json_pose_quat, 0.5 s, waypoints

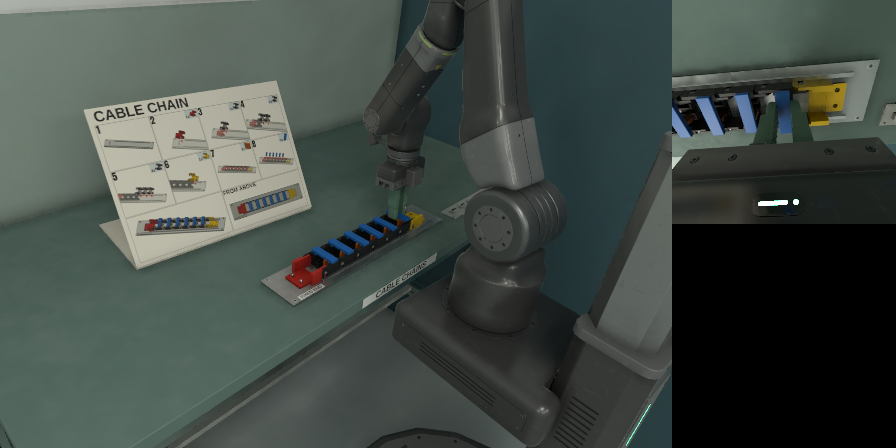R 367 -81 47, -5 0 -100, 10 -99 0, 15. Base. Camera -262 686 593, 63 -59 -52, -65 -76 8
{"arm": {"position": [0.367, -0.081, 0.047], "rotation": [0.001, 0.998, 0.050, -0.025], "gripper": 0.015}, "base": [0.000, 0.000, 0.000]}

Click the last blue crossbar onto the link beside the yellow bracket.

{"arm": {"position": [0.367, -0.082, 0.042], "rotation": [-0.002, 0.999, 0.050, -0.002], "gripper": 0.000}, "base": [0.001, -0.001, 0.000]}
